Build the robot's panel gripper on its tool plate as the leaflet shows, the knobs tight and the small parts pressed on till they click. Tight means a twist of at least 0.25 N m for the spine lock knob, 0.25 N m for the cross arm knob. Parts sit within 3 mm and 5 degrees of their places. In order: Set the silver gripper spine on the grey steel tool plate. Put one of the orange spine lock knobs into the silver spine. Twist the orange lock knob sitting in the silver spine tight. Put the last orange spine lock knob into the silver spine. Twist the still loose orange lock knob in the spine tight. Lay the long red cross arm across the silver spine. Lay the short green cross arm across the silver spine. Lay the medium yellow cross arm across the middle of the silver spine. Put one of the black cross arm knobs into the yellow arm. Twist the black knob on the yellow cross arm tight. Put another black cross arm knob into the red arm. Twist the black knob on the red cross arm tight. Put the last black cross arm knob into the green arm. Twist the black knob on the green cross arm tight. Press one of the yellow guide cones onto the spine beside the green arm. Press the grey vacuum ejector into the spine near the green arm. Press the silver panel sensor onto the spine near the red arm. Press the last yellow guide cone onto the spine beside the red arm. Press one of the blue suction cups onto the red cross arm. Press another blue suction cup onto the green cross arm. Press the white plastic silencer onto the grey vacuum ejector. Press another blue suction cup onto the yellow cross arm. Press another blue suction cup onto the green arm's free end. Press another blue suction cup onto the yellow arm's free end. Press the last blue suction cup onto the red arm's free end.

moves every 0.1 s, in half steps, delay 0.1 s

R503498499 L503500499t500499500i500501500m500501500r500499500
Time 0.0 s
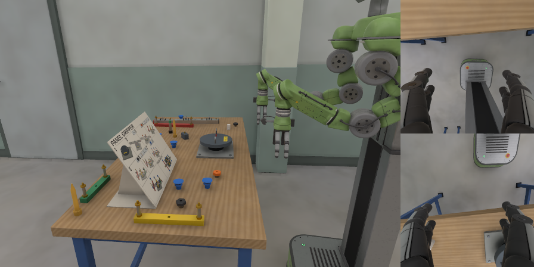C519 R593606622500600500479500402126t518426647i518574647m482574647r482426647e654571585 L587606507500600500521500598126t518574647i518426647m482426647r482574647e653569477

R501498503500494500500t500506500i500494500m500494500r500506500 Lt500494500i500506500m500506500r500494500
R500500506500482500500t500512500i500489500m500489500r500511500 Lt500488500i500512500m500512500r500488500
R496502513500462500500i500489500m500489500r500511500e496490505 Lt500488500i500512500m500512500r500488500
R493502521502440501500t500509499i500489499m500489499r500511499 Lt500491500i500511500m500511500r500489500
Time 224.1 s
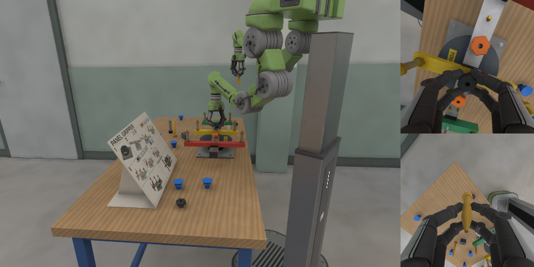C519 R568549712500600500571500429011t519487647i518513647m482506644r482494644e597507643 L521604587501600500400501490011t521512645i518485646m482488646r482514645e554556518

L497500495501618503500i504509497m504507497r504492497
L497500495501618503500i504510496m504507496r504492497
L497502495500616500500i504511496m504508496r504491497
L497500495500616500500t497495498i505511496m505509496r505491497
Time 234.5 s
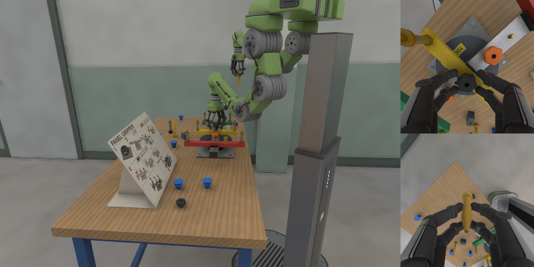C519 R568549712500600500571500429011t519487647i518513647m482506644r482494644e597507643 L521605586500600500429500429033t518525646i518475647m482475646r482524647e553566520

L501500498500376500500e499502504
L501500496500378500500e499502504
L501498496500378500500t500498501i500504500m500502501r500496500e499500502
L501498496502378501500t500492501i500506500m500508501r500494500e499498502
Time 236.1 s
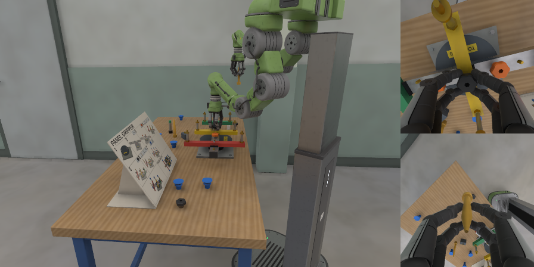C519 R567549712500600500571500429011t519487647i518513647m482506644r482494644e597507643 L521606587500600500452500412014t520514645i518483646m482487645r482513645e553562518

L501496496500626500500m500519491r500482492
L502496494502624501500t498487494i500522490
L500496494502626501500i500522491m500518492r500482492
L500496494500626500500m501517492r501483492
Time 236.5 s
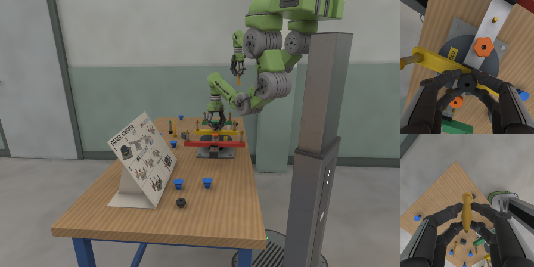C519 R568549712500600500571500429011t519487647i518513647m482506644r482494644e597507643 L521606587500600500402500481015t520514646i518483646m482487645r482514645e554558518

L500496494499626502500t499488494i501521491
L500496494502624501500t499488495i501521491r501483493
L500496494502624501500
L497496495502624501500
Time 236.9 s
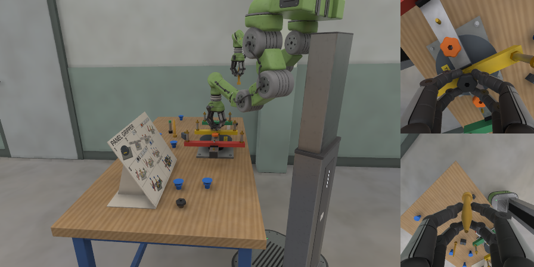C519 R568549712500600500571500429011t519487647i518513647m482506644r482494644e597507643 L521606587500600500424500565015t519515646i518484646m482487645r482514645e554554517

L497498495502626501500
L497498495500626500500i501521491m501516493r501483492e499494504
L497496497499626502500e499502504
L497496497502624501500i501520491m501515493r501483492
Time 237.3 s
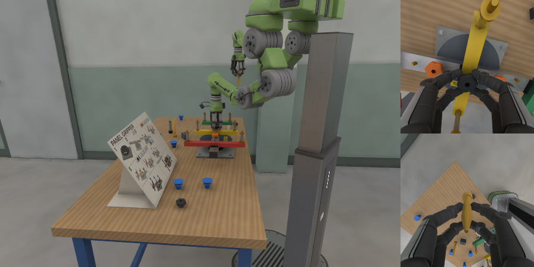C519 R568549712500600500571500429011t519487647i518513647m482506644r482494644e597507643 L522606586500600500513500599015t520515646i518484646m482487645r482514645e554552517

L497496497502624501500i501519492m501515494r501483493
L497496497502624501500i501519492m501515494r501484493
L499496497500624500500i501519492m501515494r501484493
L499498497500626500500i501519492m501515494r501484493
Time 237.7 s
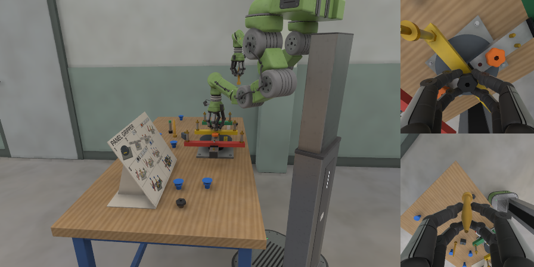C519 R568549712500600500571500429011t519487647i518513647m482506644r482494644e597507643 L521606586500600500585500553015t520515646i518484646m482487645r482514645e554548516

L499496497502614501500t498488495i501519492m501515494r501484493
L499496497502570501500i501519492m501514493r501484493
L501496498500528500500i501519492m501514494r501484493
Lt498490496i501515494m501511495r501487495
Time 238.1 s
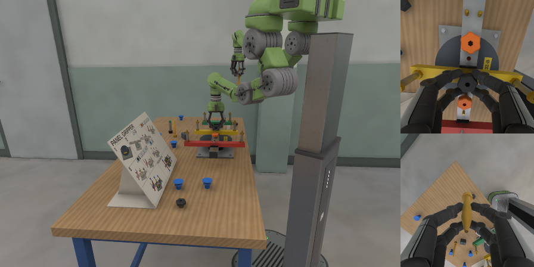C519 R567549712500600500571500429011t519487647i518513647m482506644r482494644e597507643 L521606586500600500600500493015t519515646i518484646m482487645r482514645e554546516

Lt498492497i502512495m502508497r502491496
Ri501484493 Lt499495498i501509497m501506498r501493498
Lt500498499i500503499m500502499r500498499
Lt500500499i500499500m500500499r500499500
L501498498500496500500t500501500m500499500r500501500
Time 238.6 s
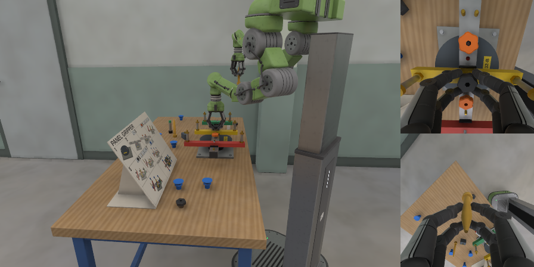C519 R567549712500600500571500429011t519487647i518513647m482506644r482494644e597507643 L521606586500600500600500490017t519516646i518483646m482486646r482516646e554546516

L501498498500482500500t500501500i500499500m500499500
L501498498500442500500t500502500i500498500m500498500r500502500
L499498497500404500500t500506500i500493500m500493500r500506500
L499500497500384500500t499507500m500491500r500508500
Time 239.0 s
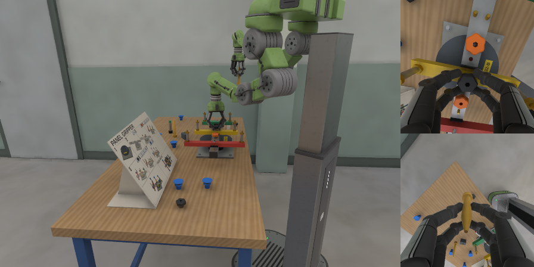C519 R568549712500600500571500429011t519487647i518513647m482506644r482494644e597507643 L521605587500600500598500517021t519518646i518481646m482483646r482518646e554547517

L501500496500380500500t499505500i500496500m500492500r500508500
L501500496500378500500m500496500
L501500496500378500500r500501500
L501498496500378500500
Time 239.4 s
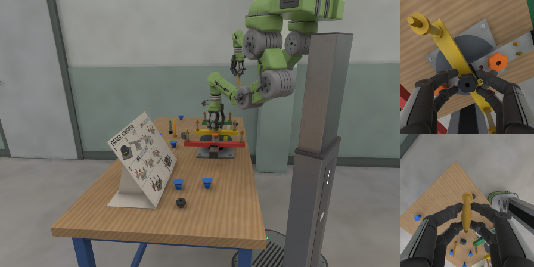C519 R568549712500600500571500429011t519487647i518513647m482506644r482494644e597507643 L521605587500600500542500591032t518524646i518476646m482475646r482526646e554552517

L501500496500378500500
L501498498500378500500
L499500496498378499500
L501498498498378499500
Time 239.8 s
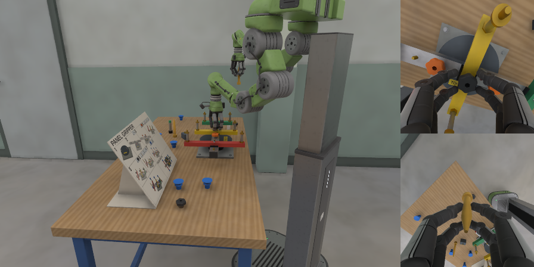C519 R568549712500600500571500429011t519487647i518513647m482506644r482494644e597507643 L521605587500600500468500595032t518524646i518476646m482475646r482525646e554556517

L501500496500378500500
L501500496500380500500
L499500496500380500500
L499498497500378500500
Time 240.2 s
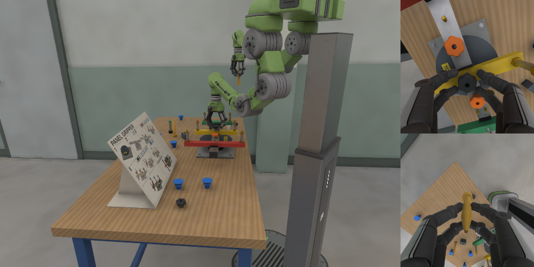C519 R568549712500600500571500429011t519487647i518513647m482506644r482494644e597507643 L521605586500600500407500537033t518524646i518476646m482475646r482525646e554560518

L501498498500378500500
L501500498500378500500
L501500498501378498500
L501498498501380498500e496510507
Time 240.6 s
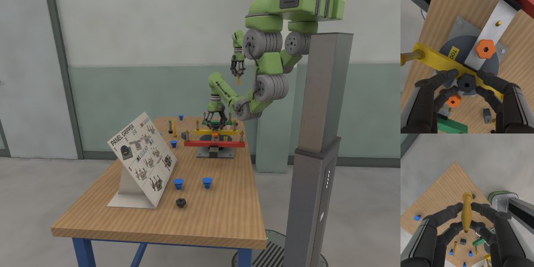C519 R568549712500600500571500429011t519487647i518513647m482506644r482494644e597507643 L521606587500600500412500453033t518524646i518476646m482475646r482525646e553564519

L499498496498380499500e496502505
L499500496498378499500e499498504
L501500496500378500500e499500502
L501498496500378500500e500500500
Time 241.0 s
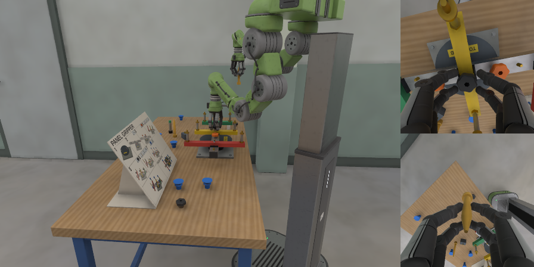C519 R568549712500600500571500429011t519487647i518513647m482506644r482494644e597507643 L521605587500600500478500402033t518524646i518476646m482475646r482525646e553566520

L501498496500380500500t500497500i500503500m500502500r500497500e499502502
L499500497500380500500t500492500i500508500m500508500r500492500
L499500497500386500500t500499500i500501500m500501500r500499500e497510503
L501498498500416500500t500492497i500512496m500512496r500488496
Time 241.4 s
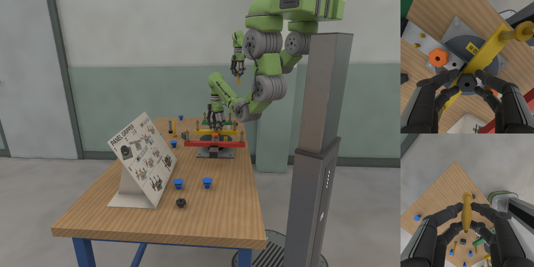C519 R568549712500600500571500429011t519487647i518513647m482506644r482494644e597507643 L521606586500600500559500420024t518520646i518480646m482478646r482521646e553566520

Lt500482493i500525489m500525490r500475489
L501500496502532501500t500472487i500537480m500537481r500463480
L499498496502592501500i500536480
L501498496500622500500t499484493i500527487m500521491r500476489
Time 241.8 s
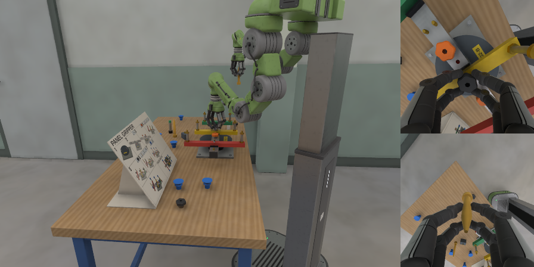C519 R567549712500600500571500429011t519487647i518513647m482506644r482494644e597507643 L521606587500600500566500425013t520514644i518485645m482488643r482513644e553567520

L501498496500628500500t498484492m500522489r500477488
L501498496500628500500t498482491i500530484m500525487r500474486
L501498496502626501500t498480489i500533482m500528484r500471484
L501498496502626501500t498481490i500532483m500527485r500472485
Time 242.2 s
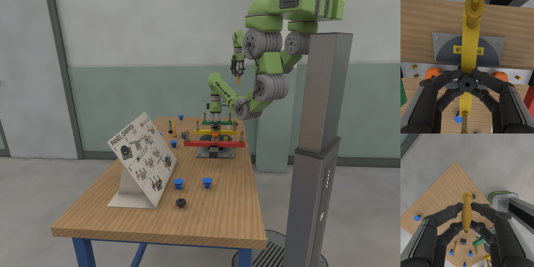C519 R568549712500600500571500429011t519487647i518513647m482506644r482494644e597507643 L521606587500600500482500402013t520513644i518484645m482488644r482513644e553564519

L501498496500626500500
L499498496500626500500i500531483r500473485
L499498496500626500500t498482491i500531484m500526486
L500498494502626501500
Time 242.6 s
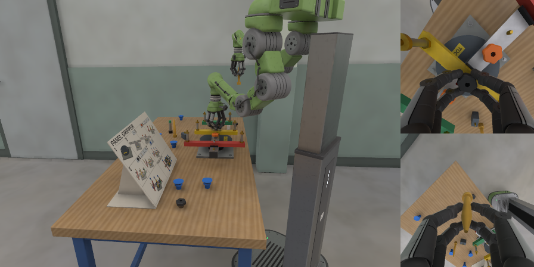C519 R568549712500600500571500429011t519487647i518513647m482506644r482494644e597507643 L521606587501600500412501452013t520513644i518485645m482488644r482513644e553560518

L500498494502628501500
L499498496502626501500
L499498496499626502500i500530484m500525486r500474486
L497498495501628503500
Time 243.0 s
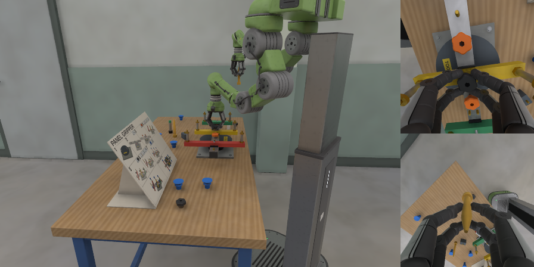C519 R568549712500600500571500429011t519487647i518513647m482506644r482494644e597507643 L521606587501600500408501539013t520513644i518485645m482488644r482513644e554556517

L497498495502626501500
L497498495502626501500
L497498495500626500500e499490502
L497498495500626500500e499498504
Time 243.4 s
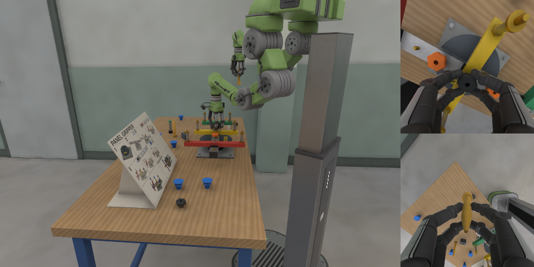C519 R568549712500600500571500429011t519487647i518513647m482506644r482494644e597507643 L522606587500600499484501599013t520513644i518485645m482488643r482513644e554552517

L497498497502626501500e499502502
L497498497502626501500e499500502
L497498497502626501500e499500504
L499498497500626500500
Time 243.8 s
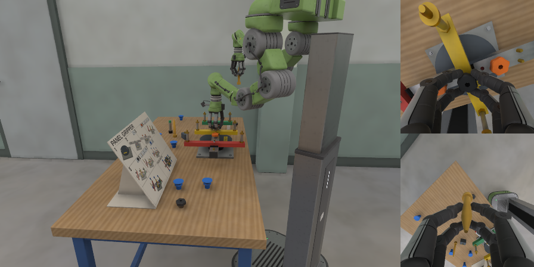C519 R568548712500600500571500429011t519487647i518513647m482506644r482494644e597507643 L521606586500600500558500581012t520513644i518485645m482488643r482513644e554552517

Re499498502 L499498497500626500500e499500504
L499498497500628500500
L499498497503616499500
L499498497500572500500
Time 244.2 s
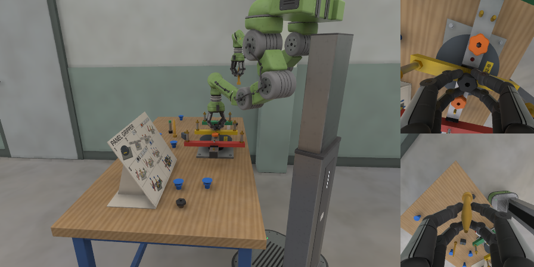C519 R567549712500600500571500429011t519487647i518513647m482506644r482494644e597507643 L521606586500600500600500506012t520513644i518485645m482488643r482513644e554552517

L499498497500526500500
L501498498500504500500
hold
Lt499483492i500529485m500524488r500475487
Lt499490495i500520491m500515493r500484492
